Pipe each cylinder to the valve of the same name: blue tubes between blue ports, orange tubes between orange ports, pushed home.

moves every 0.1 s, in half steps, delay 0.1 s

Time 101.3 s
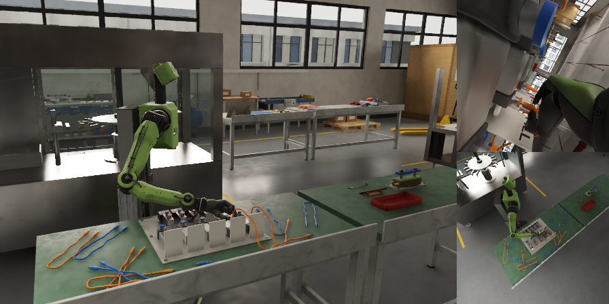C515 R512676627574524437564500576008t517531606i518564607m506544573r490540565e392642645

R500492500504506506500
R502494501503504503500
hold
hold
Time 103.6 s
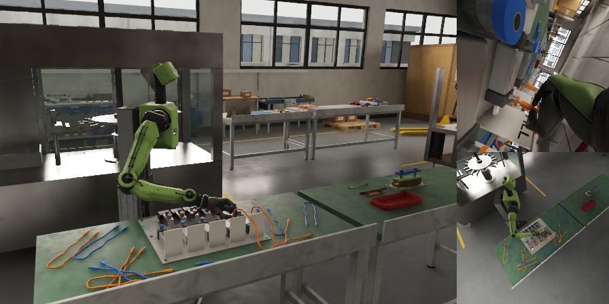C515 R513675626570529434569499573004t517532607i518559608m506544572r490540565e392642644

Rm500500501r500500501
hold
R501498498i500501500m500500501
Rm500500501
R503500499
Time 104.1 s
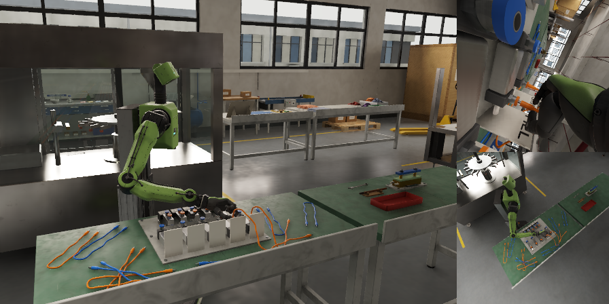C515 R513675626570529434569499573007t517531606i518563608m506544573r490540566e393642644

hold
R502500501500500500500
hold
Rt500503500i500497500
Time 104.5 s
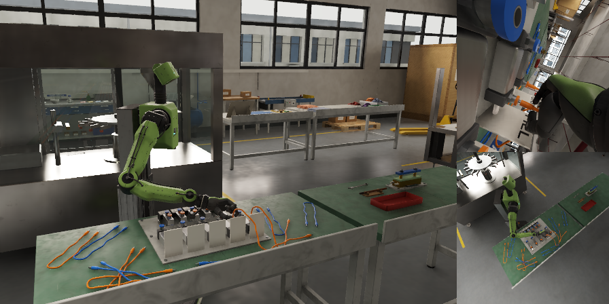C515 R513675626570529434569499573007t517531606i518563608m506544574r490540566e393642645

Rt500505500i500495500
hold
Ri500495500
Rt500499500i500495500
Rt501496500i501495500
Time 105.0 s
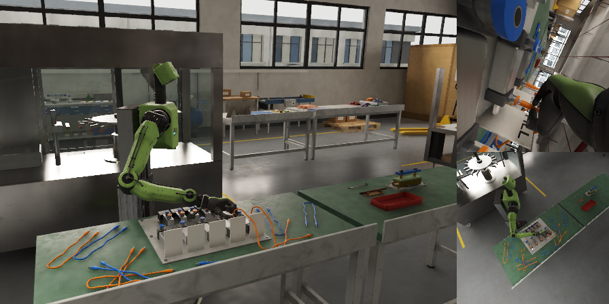C515 R513675626570529434569499573000t517535607i518557608m506544574r490540566e393642644

Rt500498500i500499500
Rt501508496i502493495m500500499r500500499
Rt502517491i503486489m500500497r500500497
Rt503522487i504481486
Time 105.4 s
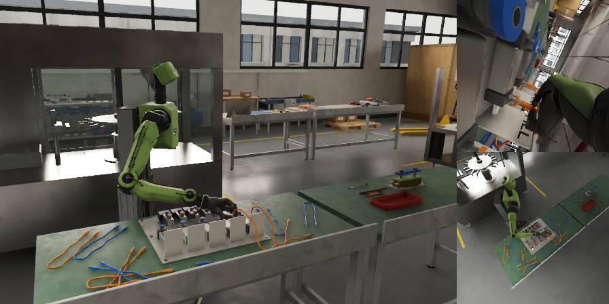C515 R513675626570528434569499573000t518535606i519554607m506544573r490540565e393642644

Rt502518490i503484489m500500497r500500497
Rt502516491i503485490m500500497r500500497
Rt503518489i504483488m500500497
Rm500500497r500500497
